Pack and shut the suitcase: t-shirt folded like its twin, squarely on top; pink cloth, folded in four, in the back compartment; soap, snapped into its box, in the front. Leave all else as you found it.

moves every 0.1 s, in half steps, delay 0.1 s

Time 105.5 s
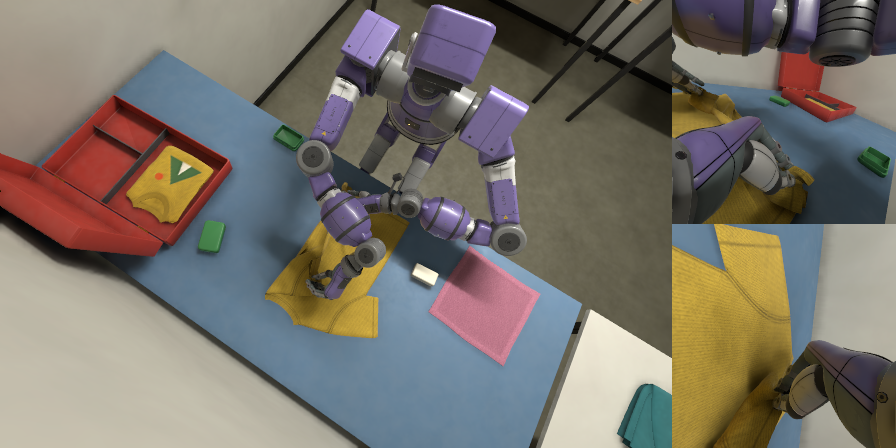C570 R504762294426563524490525404000t516536624i521550626m508550625r488547622e502712368 L528764368452562561582507557000t515465625i521450626m502450625r488453622e641732325

R507518497505494502500 L504508499
R504510499
L500502500
hold
hold
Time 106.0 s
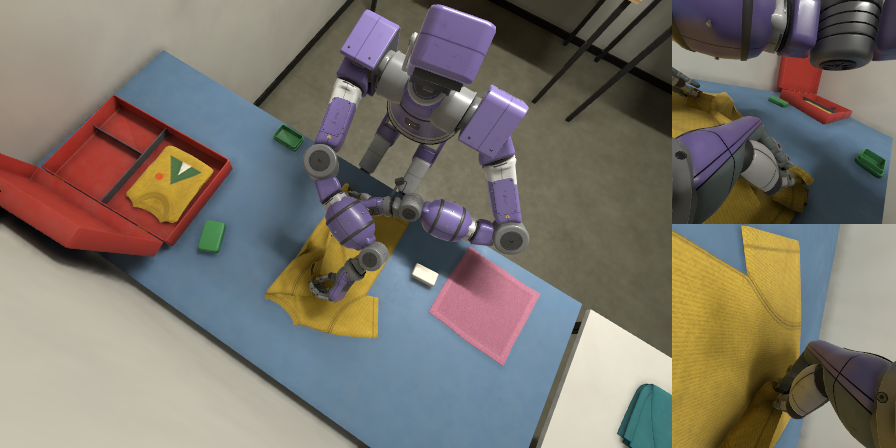C570 R506766293424560523493528404000t516536624i521550626m508550625r488547622e506714368 L529765367451559564582508556000t515465625i521450626m502450625r488453622e643732326

R500498500501500502500
hold
hold
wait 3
R497500499501500502500 L500500500503498503500
R497500499502500506500 L498500501506496504500
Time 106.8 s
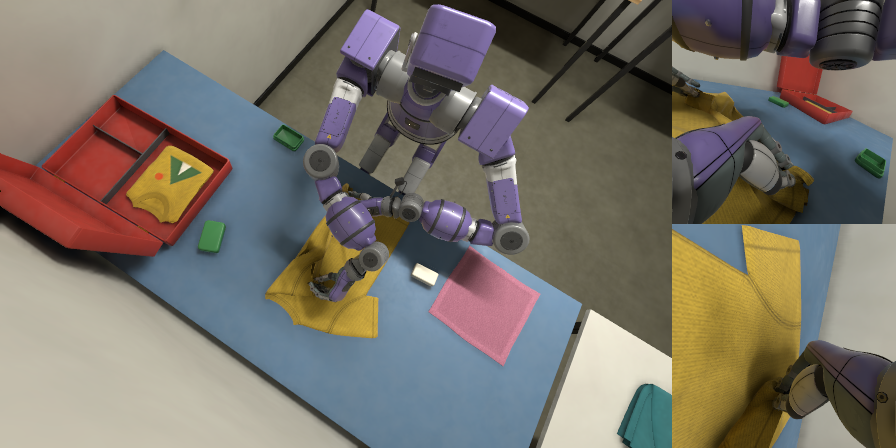C570 R506766294423560523493528404000t516536624i521550626m508550625r488547622e506714367 L529765367451559564582508556000t515465625i521450626m502450625r488453622e643732326

R496498501505500509500 L497500503508496505500
R494494502507500512500 L496498506511494506500
R492494501508502514500 L495496504512492508500
R494494500508502516500 L495496504514492510500
R493496503508500516500 L496496506514492510500
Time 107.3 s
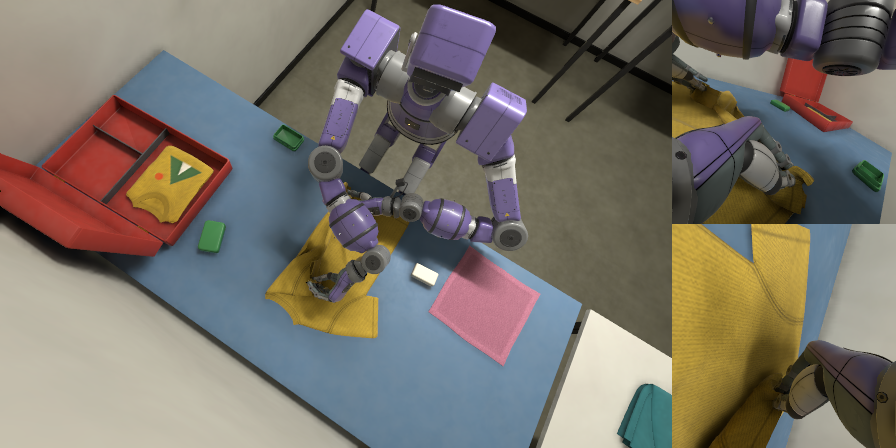C570 R504765294418551527489533406000t516536624i521550626m508550625r488547622e509713366 L528764368444550566579508561000t515465625i522450626m502450625r488454622e645736330

R493496503508500516500 L496496506514492510500
R492496501508500516500e521510498 L496496506512492510500
R494494500508500516500e523514498 L495496504512492510500
R493496503508500514500 L495496504514492508500
R493496503508502514500 L495496504514492508500
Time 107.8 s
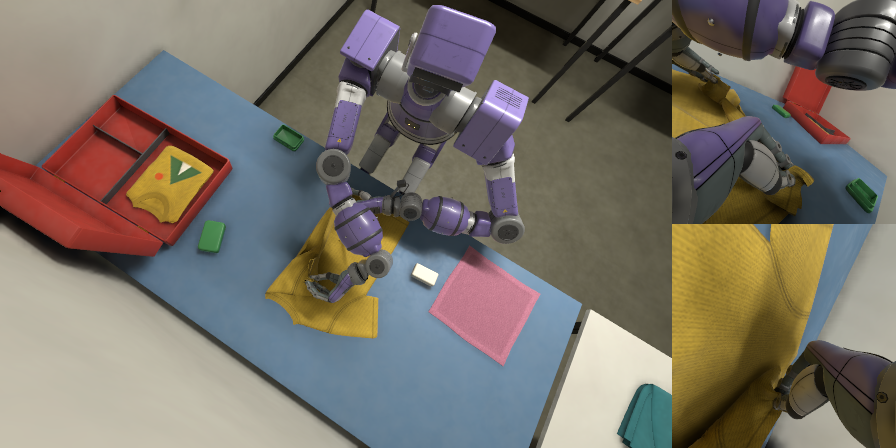C570 R502763295412537530484537409000t516536624i521550626m508550625r488547622e514715365 L526763369436537567574507567000t515465625i522450626m502450625r488453622e648742338

R493496503508502516500 L496496506514492510500
R494496502508500514500 L496498506512492508500
R494496502506500510500 L498498505509494507500
R494496500503500507500e513510499 L497498503506496504500
R497498499501500504500 L498500501505498502500
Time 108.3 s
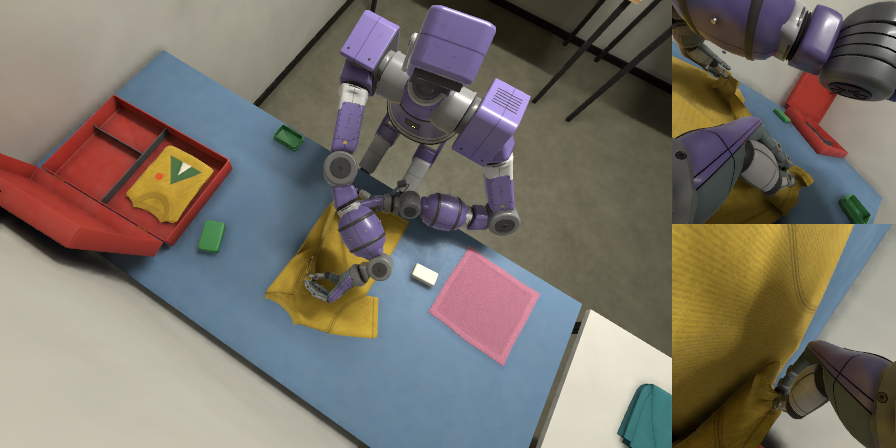C570 R500761295409525533479541411000t516536624i521550626m508550625r488547622e519715364 L525762370429526566569505572000t515464625i522450626m502450625r488453622e649748346

L500500500503498501500
hold
hold
hold
R511502496499498498500t504539480r500501500 L508502499t505459479
R522506490497496497500t502526488i498489495m496497497r499508501 L518502495499502498500t503472487i498513493m503505496r499492501
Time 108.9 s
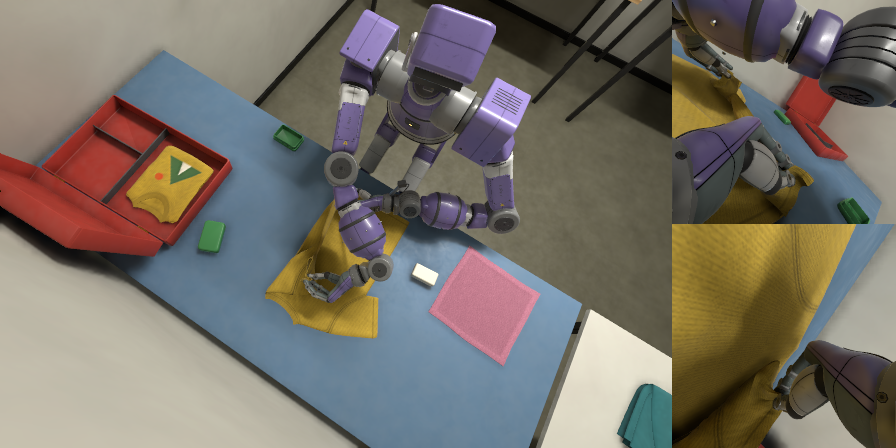C570 R500761295409524533478541411000t516536624i521550626m508550625r488547622e520716364 L525761370429525565568504573000t515464625i522450626m502450625r488453622e650749348

R529508487497494497500t500501498i500509500m496514500r499519501 L524502491499502496500t501498497i499492500m502487500r498480501
R530506484495492498500t499482500i500523500m498520500r499528500 L525502488497500497500t500517500i500476500m500476501r499475501
R532506483494492496500t500477501i500523500m499523501r500522499 L525502486497500497500t500522500i500477500m501480500r500478499
R531506486493494494500t500479501i500520499m499517500r501512499 L525502486495502498500t500521501i500479499m501483499r502488499
R533504485492494490500t500492500i500509499m499508500r501505499 L527500486492502497500t500509500i500492499m501493499r501494499
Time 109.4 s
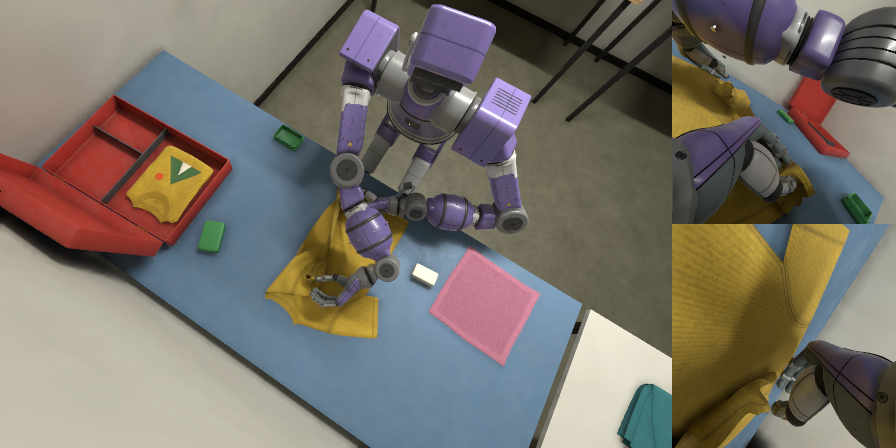C570 R507763292408527527484538409030t515524624i521569626m505569625r486572622e524717364 L530762368429528565569504573030t515475624i521430626m503430626r486429623e655744346

R535502485491494488500i500503500 L528500485492502497500t500502500i500498500
R533496485491496486500t500501500 L528496485492502495500
R532492488490496485500 L529494480488502492500
R529484493487498483500 L529490476487502488500e519448465
R527476498487498482500 L529482470485502484500e517434455
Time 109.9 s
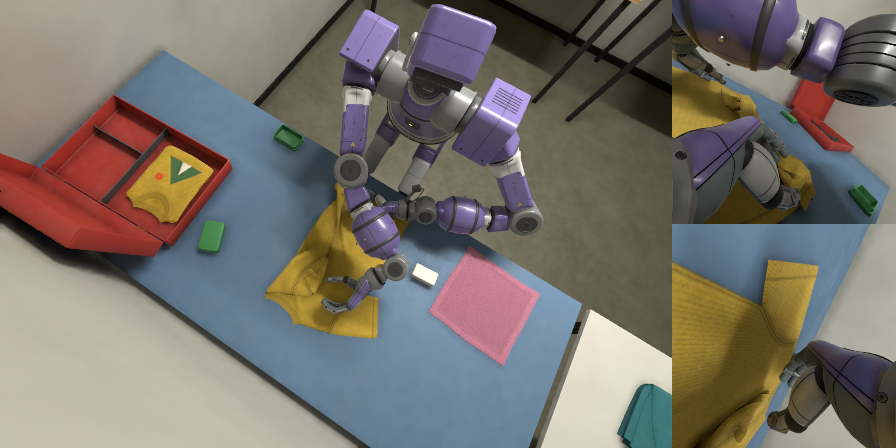C570 R515763288410539521492532406046t515516624i521577626m504577625r487577621e526717364 L538762364432536564570506571046t515484624i521423626m504423625r487423622e661736342

R525468503485500478500 L525476465484502480500e510424449
R522464507486500475500 L521470460481502479500
R519460512486502475500 L517468455483502479500
R516460513489504476500e460480502 L513468455485500478500
R511464513490504480500e463470499 L505472464489500483500
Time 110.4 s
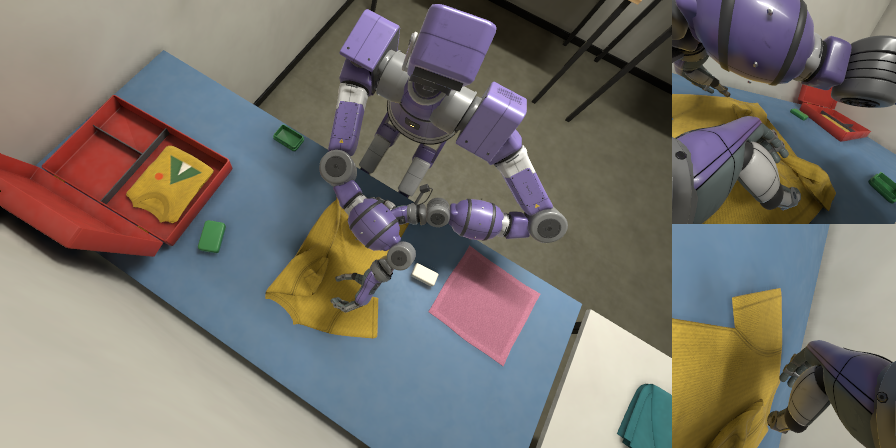C570 R522756289420558514497521402045t515517624i521577626m504577625r487577621e517715365 L544756354440555558572505569046t515484624i521423626m504423625r487423622e663718331

R506468510494504483500e468470499 L502476471491500486500
R503484507496502489500e480482499 L499488485495502491500
Re493492498 L500494494
L499500498500500500500
hold
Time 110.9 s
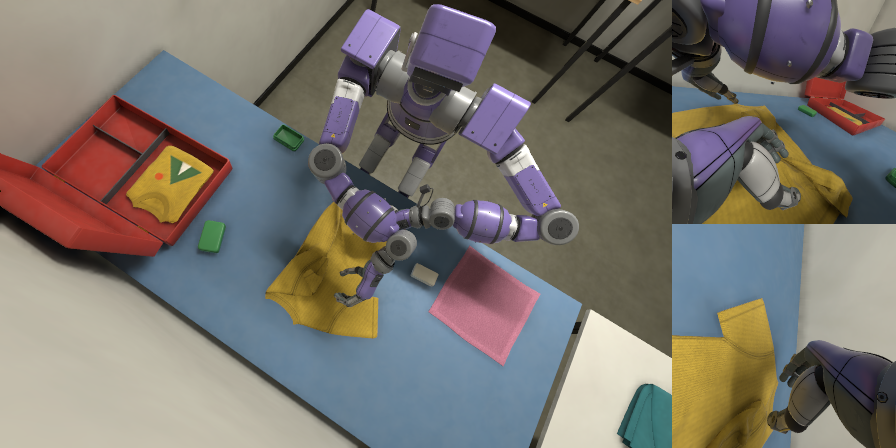C570 R524750291428568512498516401045t515517624i521577626m504577625r487577621e510709365 L545752348447565555573502569046t515484624i521423626m504423625r487423622e662710326

hold
R491494504499502498500 L500494494497500499500
R480488510498504494500e472488506 L501490487496500495500
R468480518496506489500e450478515 L504486477493498494500
R461474526494506485500e439482521 L506482470492498490500
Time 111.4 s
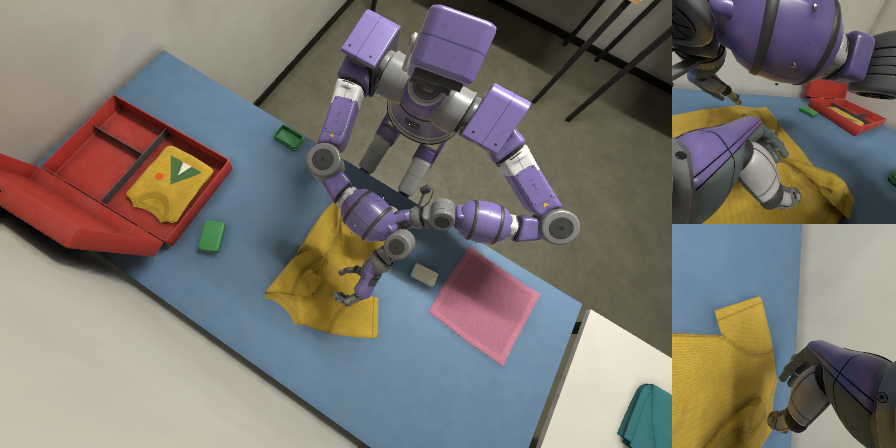C570 R522749292429569513497515401045t515517624i521577626m504577625r487577621e508709365 L545751346448566554572502569046t515484624i521423626m504423625r487423622e662709326

R451468534492510479500e427490534 L507476463489498487500
R443466541491512476500 L509474456485498484500
R438462550490512474500 L512470448483498483500
R438464556490512474500 L514470446483498483500
R439468560491514471500 L515472445483496483500
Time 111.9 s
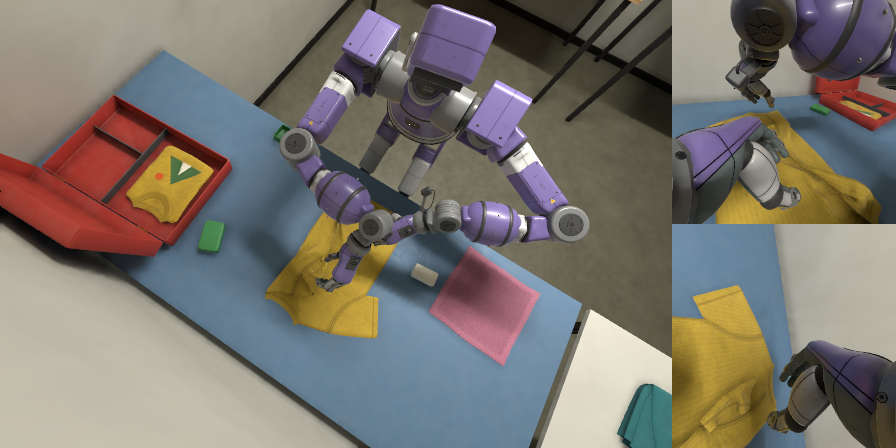C570 R510741301444582512491508401045t515517624i521577626m504577625r487577621e489706374 L548746336455577545571501570046t515484624i521423626m504423625r487423622e662702324

R441472559491514471500 L517476442483496483500
R446478559489512472500 L517480442484496485500
R446484561489512472500e439508581 L518484442485496484500
R448490565489510472500 L520486441486494486500
R453494563489508472500 L520490441489494487500
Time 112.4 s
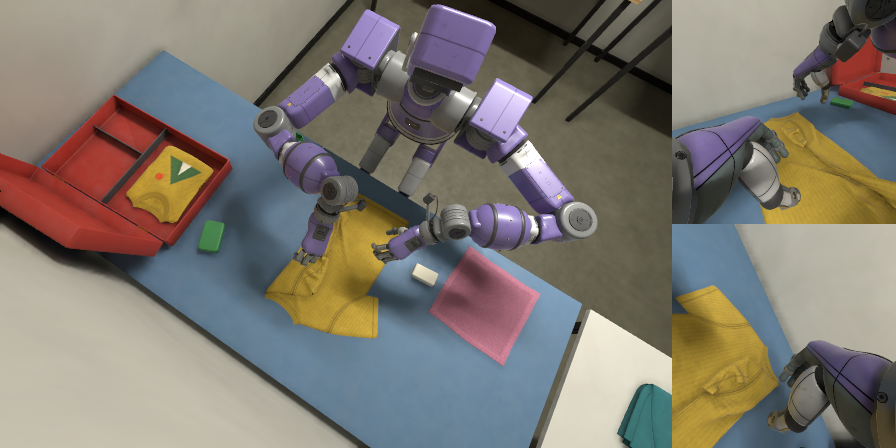C570 R496735316468594508482502402045t515517624i521577626m504577625r487577621e471709393 L553740321466588532569501572046t515484624i521423626m504423625r487423622e662697323

R456500570489508472500 L524492439489494489500
R459502573489506472500 L525494437492494490500
R462504579489504470500e470518618 L526494439493492492500
R467504583487504471500 L526494439495492493500
R471506588487504473500 L528494438495492493500
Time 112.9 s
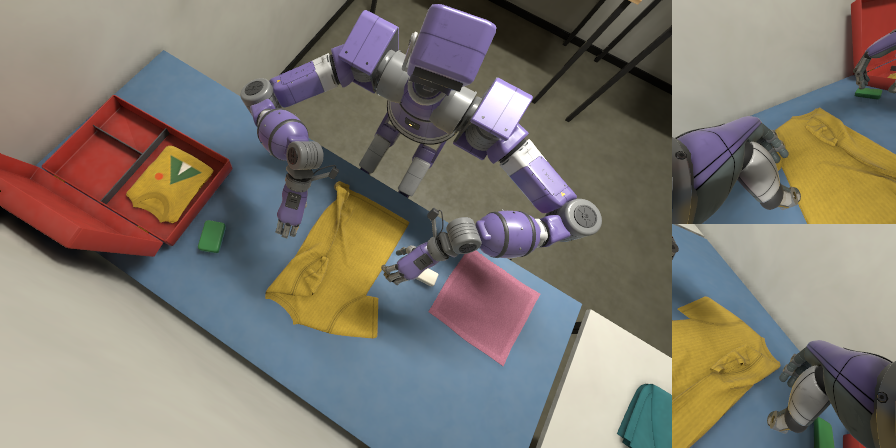C570 R486735334493600499476497403045t515517624i521577626m504577625r487577621e461713420 L559738305472593522565501576046t515484624i521423626m504423625r487423622e663695324

R474508594487504473500 L531496435496490495500
R477512597487502471500 L533496436496490495500
R481516597487502471500 L533498436498490494500
R486518597489502472500 L531498437498492494500
R488518592490502474500 L531498441496492495500
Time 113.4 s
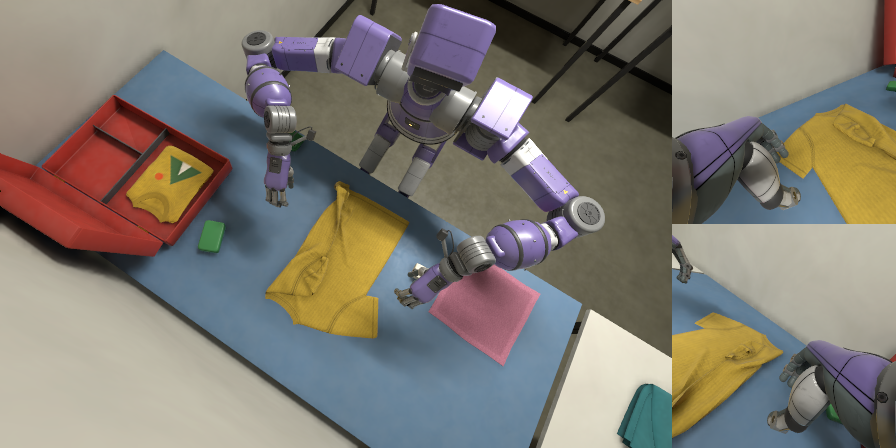C570 R481737357517598487472492404045t515517624i521577626m504577625r487577621e460704459 L567737288475595518559500581046t515484624i521423626m504423625r487423622e664694325

R492518580490502478500 L528498449497494497500e503492501
R493516567491502482500e541400553 L523500459497494497500
R496512551493502488500e533438530 L516500468
R495510536496502491500 L513500478499496496500
R499506520498500494500 L508498486
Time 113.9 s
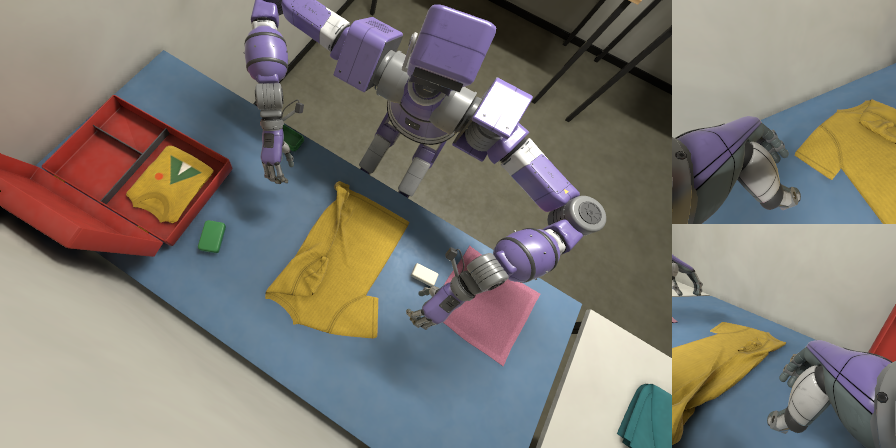C570 R480742376534592479469490405045t515517624i521577626m504577625r487577621e470675480 L573737276477596515554500584046t515484624i521423626m504423625r487423622e664693325

hold
R500500500
hold
hold
E499502
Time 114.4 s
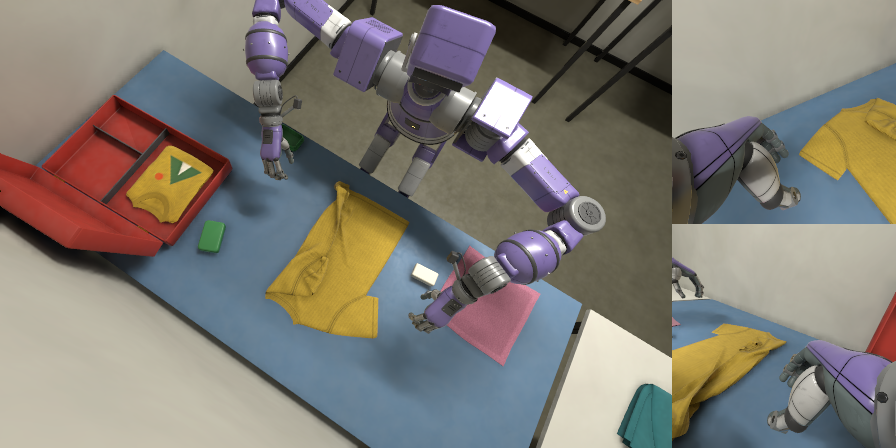C570 R480742379536591478469489406045t515517624i521577626m504577625r487577621e471673481 L574737274478597514553500584046t515484624i521423626m504423625r487423622e664693325

E491519
E477546
E464574
E458584
E464572
hold
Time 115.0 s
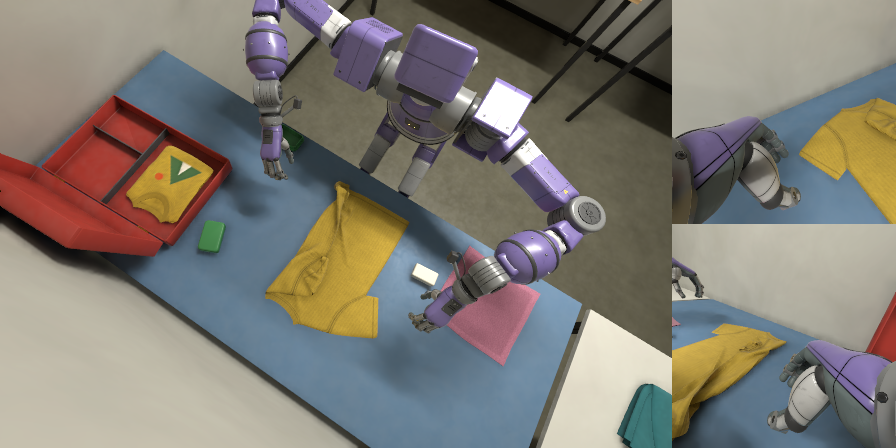C570 R480742379536591478469489406045t515517624i521577626m504577625r487577621e471673481 L574737275478597514553500584046t515484624i521423626m504423625r487423622e664693325

hold
hold
hold
hold
hold
hold
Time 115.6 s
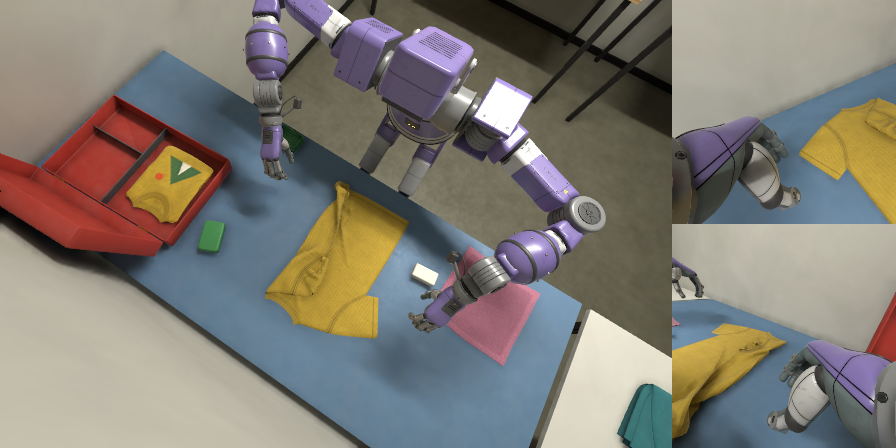C570 R480742379536591478469489406045t515517624i521577626m504577625r487577621e471673481 L574737275478597514553500584046t515484624i521423626m504423625r487423622e664693325

R504502500499498503500t500505500i500494500m500495500r500495500 L490500504499500498500t500494500i500506500m500505500r500506500
R510504501500492504500t500511500i500489500m500490500r500490500 L478502507497500495500t500489500i500511500m500510500
R517504501499486506500t500510499i500495499m500498500r500494500 L464502511495500492500t500494500i500503500m500501500
R519506500498482508500t500501500i500498500m500499500r500499500 L455504514494500490500t501483497i500509498m500504499r500505500
R526508500497478511500t500502500i500497500m500496500r500497500 L441506518492500486500t500499500i500503500m500504500r500505500
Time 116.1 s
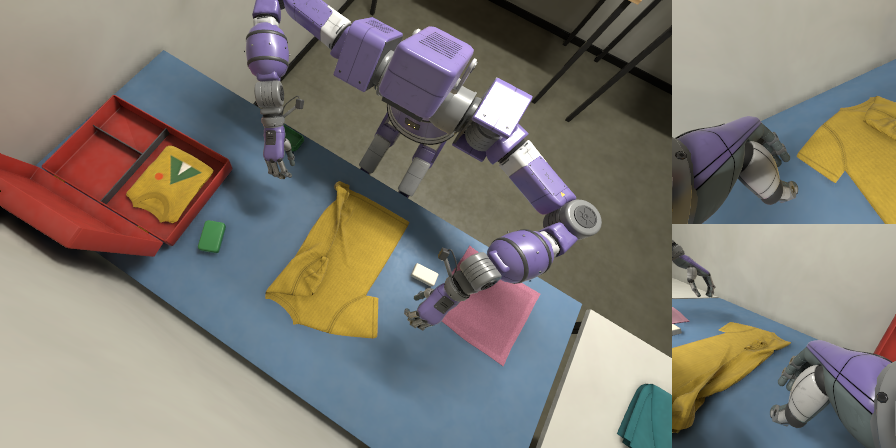C570 R482743379534592480476488404029t515526624i521569625m504571625r487570621e471674481 L569737276482598511553500585032t515475624i521430626m504428625r487429622e661694322

R532510501497474514500t501509498i500493499m500495499 L433510521489500483500t500495499i500506499m500503500e436500462
R536512501498470515500t502525493i500485496m500492498 L425512523487500482500t501485495i500512497m500507499e425496459
R536514501498470515500t500499500i500499500m500500501 L425514523486500481500t500503501i501500500m501500500e417500462
R536514501498470515500t500505499i500497500m500497500 L424516526487500480500t500494498i500503499m500503499
R539514502496468517500t499487504i500507502m500501501 L424514526487500480500t499511503i500492502m500499501
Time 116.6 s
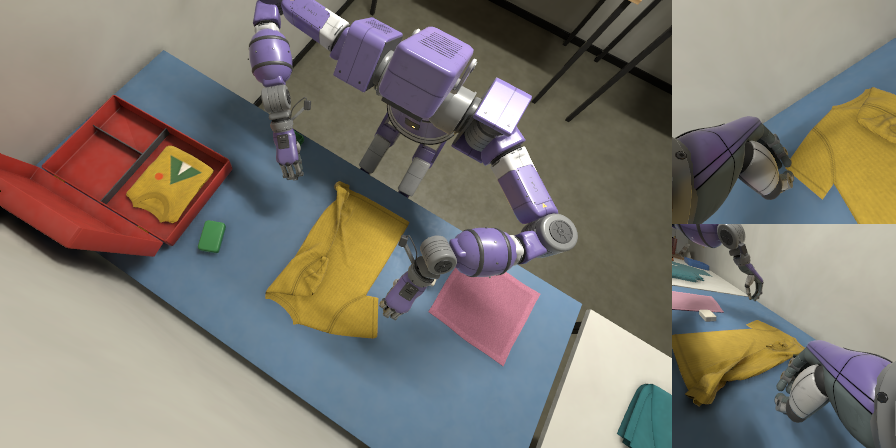C570 R490746379526595485501484401012t516537622i521561624m504566625r487567621e469677479 L552740281497600501553500585013t516465622i521439624m504434625r487433622e644694313

R539516502498468515500 L424518529488500481500
R538516500498468515500i500505501 L425518528488500481500
R538516500500468514500m500501500 L426520529488500481500
R535516499499468513500 L429518530488500481500e399498497
R535516499500468512500 L430522532489502483500e401498503
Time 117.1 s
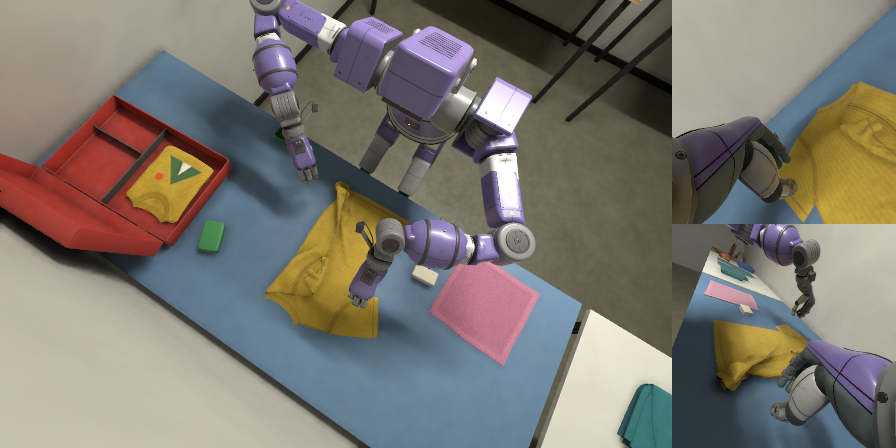C570 R500750380516598490531485406024t515528625i521566625m504566625r487567621e466684476 L534745288514599491553500585024t515472624i521434625m504433625r487433622e619696308

R537516498500468512500 L429522530488502484500e400502510
R538518500502466511500 L431526529489500483500e402508517
R535516499502466511500 L431524529490500485500e402506524
R535518499504466510500 L432528531490500485500
R537520498504466510500 L433530532489500486500
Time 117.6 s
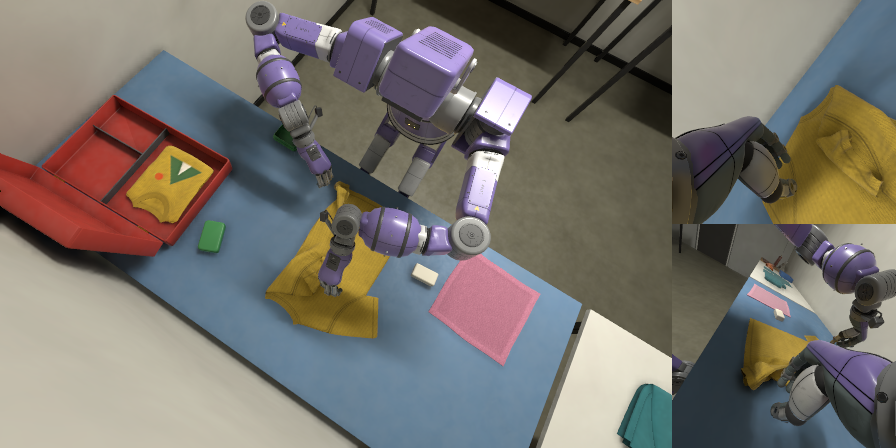C570 R508754380509599494558490419024t515527625i521566625m504566625r487567621e463696470 L517751295528594482554500584024t515473624i521434625m504433625r487433622e593697311

R535522499504468510500 L436532530489500486500
R532520499504470510500 L440530528492500486500
R527516497504474507500 L449528525493500488500
R524514497503478505500 L457524522493502493500
R518510498502484503500 L470516516494502494500
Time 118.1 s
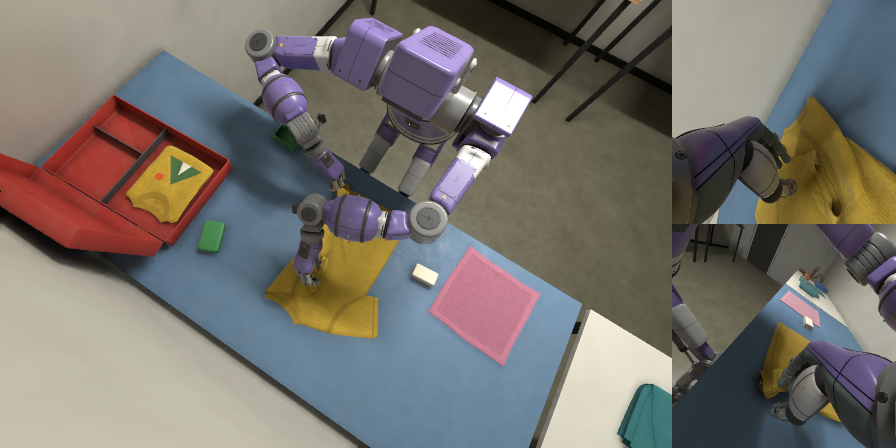C570 R516760380502600499578498437024t515527625i521566625m504566625r487567621e461710460 L502758302540588475553500585024t515473624i521434625m504433625r487433622e571701322

R512508500500488504500 L479512511497500495500
R506504501
R503502501500498500500 L495502503
L500500500
hold
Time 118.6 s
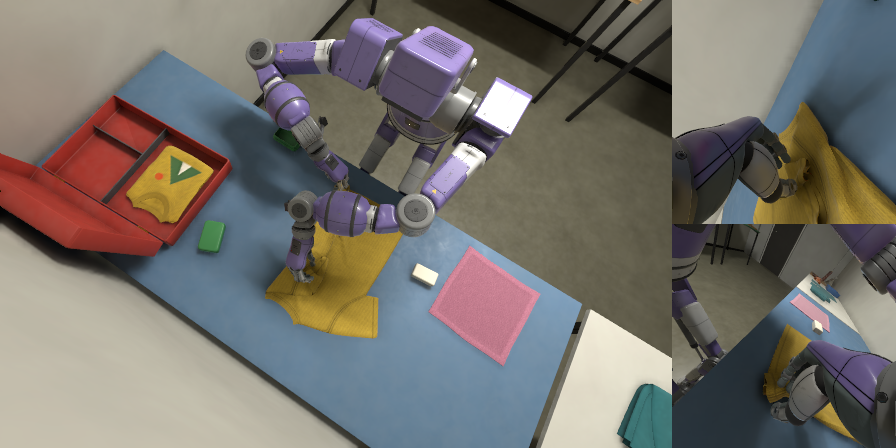C570 R518761380500600500582500443024t515527625i521566625m504566625r487567621e462714456 L498760304542587473553500585024t515473624i521434625m504433625r487433622e565703327

Lt500503500i500497500m500497500r500497500
R500502500 L501502497t500504500i500496500m500496500r500496500
R500506500 L502506496e504514500
R498510501 L501508494e507520500
R498512501 L503510493e503516501
R498512501 L503510493e504512500
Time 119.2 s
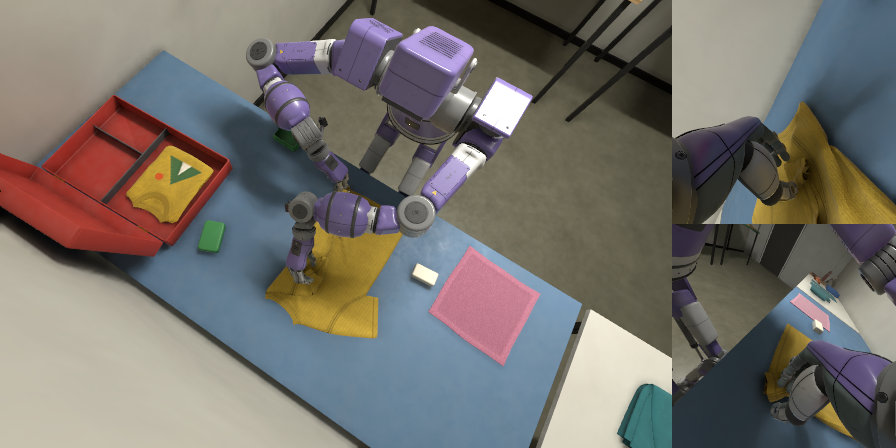C570 R518762380500600500582500443024t515527625i521566625m504566625r487567621e462715456 L498761303542587474553500585032t515476624i521430625m504430625r487430622e565705327

R497512499 L504510495
R497512499 L504512495500502500500
R498512501 L502510496
R500512500500498500500 L502510496
R500512500 L502508496
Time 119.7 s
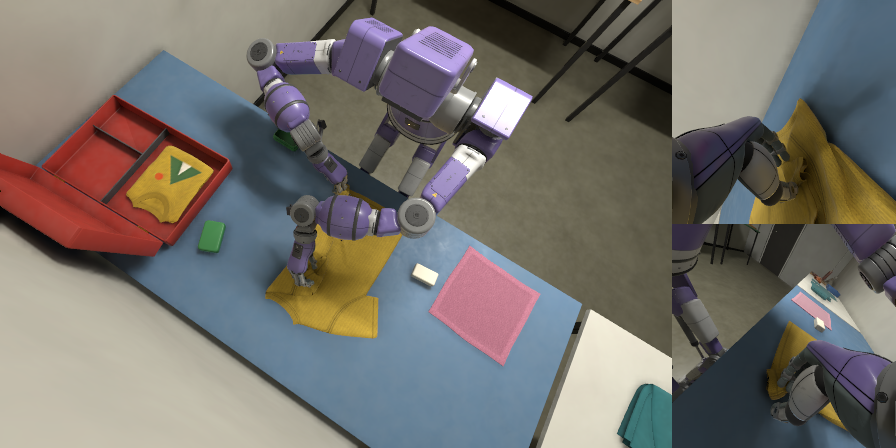C570 R518765380500600500582500443024t515527625i521566625m504566625r487567621e462715456 L499764302542587473554500584032t515476624i521430625m504429625r487429622e566707327

R500512500 L502510496
R500512500 L503510498
R500512500 L503510498
R500512500 L503510498
R500512500 L502510499
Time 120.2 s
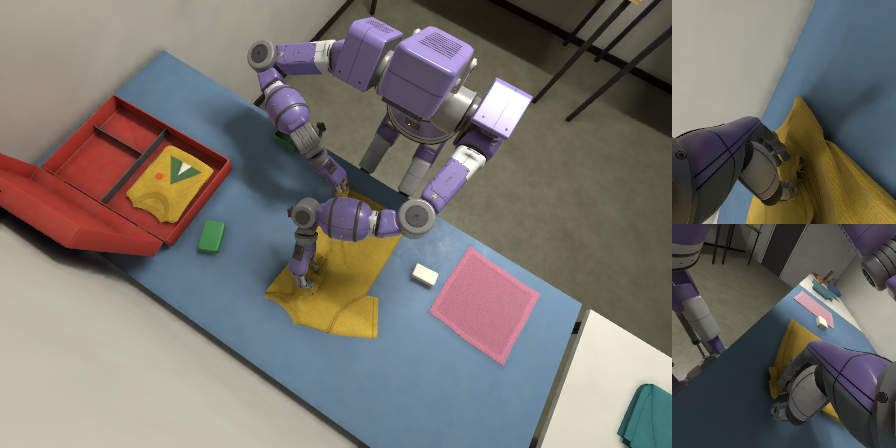C570 R518768380500600500583500444024t515527625i521566625m504566625r487567621e463717456 L500766301542587473554500584032t515476624i521430625m504429625r487429622e567708327

R500512500 L502510499
R500510500 L502508499
R500508500 L502508499
hold
hold
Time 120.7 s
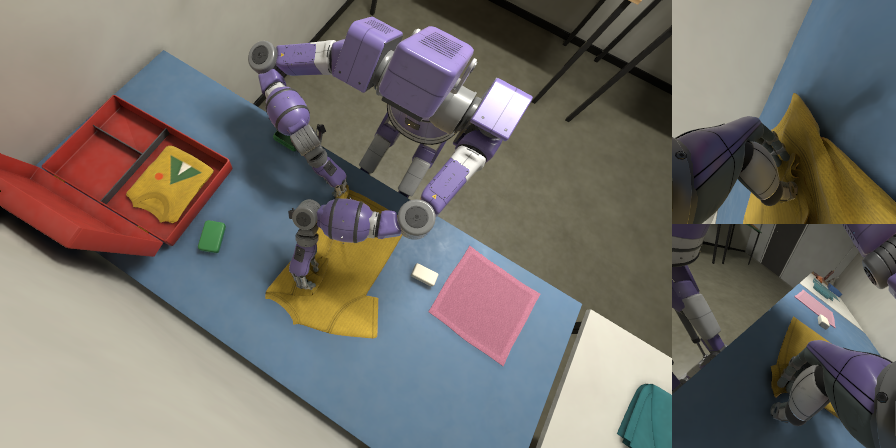C570 R518771380500600500583500444024t515527625i521566625m504566625r487567621e463718457 L500768301542587473554500584032t515476624i521430625m504429625r487429622e567710327

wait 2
Rt500506500i500496500m500496500r500495500
R502504499
R503504498t500506500i500495500m500496500r500495500
Rt500506500i500495500m500496500r500495500
R502502499i500495500m500496500r500495500
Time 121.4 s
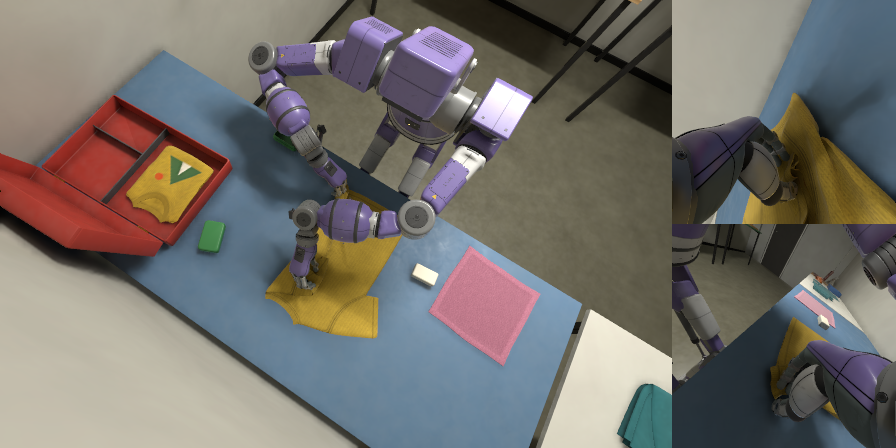C570 R518771379501600500583499444014t515533625i521562625m504562625r487562621e463718456 L501769301542587473554500584032t515476624i521430625m504429625r487429622e567710327

R502502499t500505499i500495500m500496500r500495500
R502504499t500505500i500495500m500496500r500495500
R502504499t500505500i500495500m500496500r500495500
R502504499i500494500m500496500r500495500
R502504499t500506499i500494499m500495500r500495500
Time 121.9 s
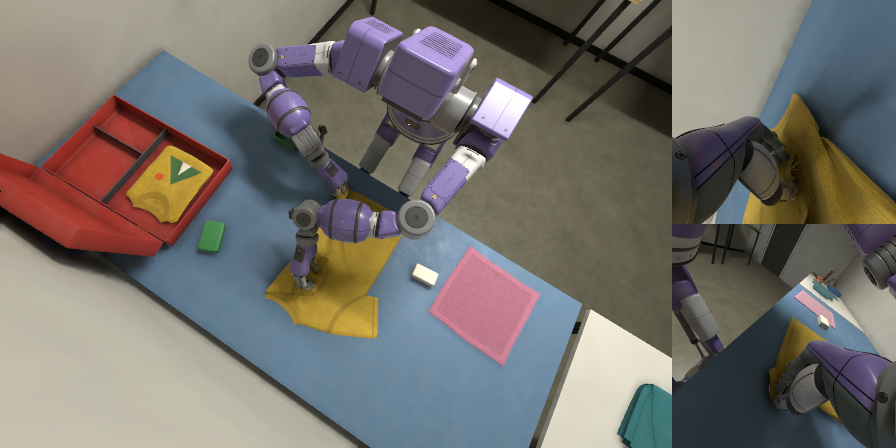C570 R519771379501600500583499444001t515540625i521556626m504556625r487554622e463719455 L500769301542587473554500584032t515476624i521430625m504429625r487429622e567710327

Ri500493499m500495500r500495500
R500504500t500505499i500494498m500495500r500495500
Rt500504500m500495500
Rt501508498m500499499
Rt503522491i498487495m501495497
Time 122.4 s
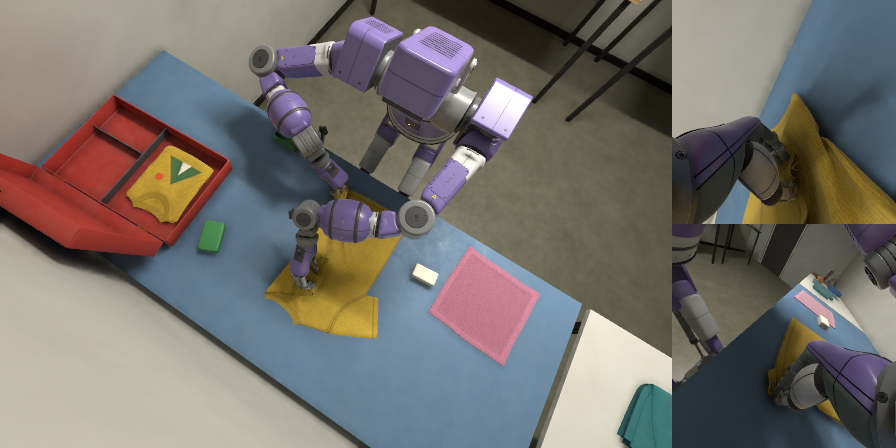C570 R519771378500600500583499444000t514542625i521551626m504550626r487547622e463720455 L500769301542587473554500584032t515476624i521430625m504429625r487429622e567710327

R498506501t505535481i497479490m501491494
Rt506537478i497475488m501489494
hold
hold
Rt507534480m501488494
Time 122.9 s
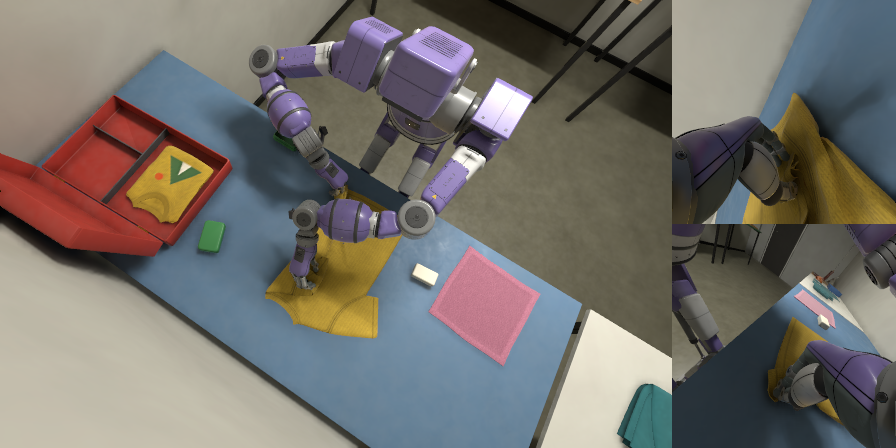C570 R519771378500600500583500444000t513548623i522548625m504550625r487547622e463720455 L500769301542587473554500584032t515476624i521430625m504429625r487429622e567710327

hold
hold
hold
Lt500495500i500505500m500505500r500506500
hold
Li500505500m500505500r500506500
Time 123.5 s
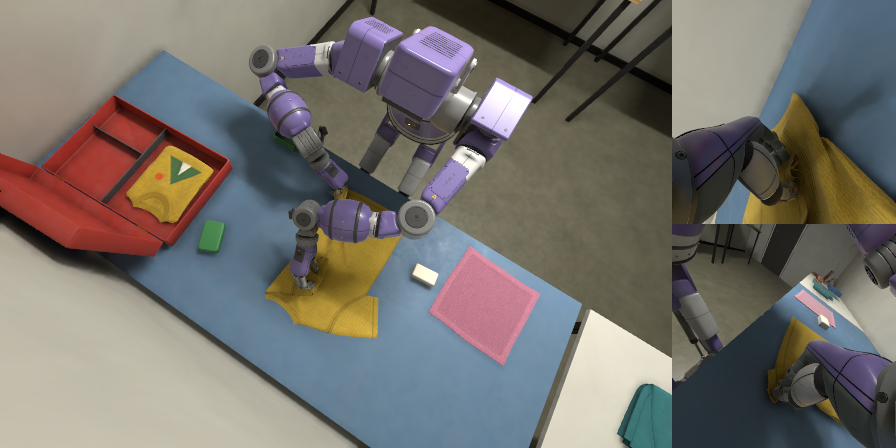C570 R519771378500600500583500444000t513548623i522548625m505551626r487547622e463720455 L500769301542587473554500584031t515476624i521430625m504430625r487430622e567710327

Lt500496500i500505500m500505500r500506500
Li500505500m500505500r500506500
Lt500497500i500505500m500505500r500506500
Lt500497500i500505500m500506500r500506500
Lt500496500i500505500m500505500r500506500
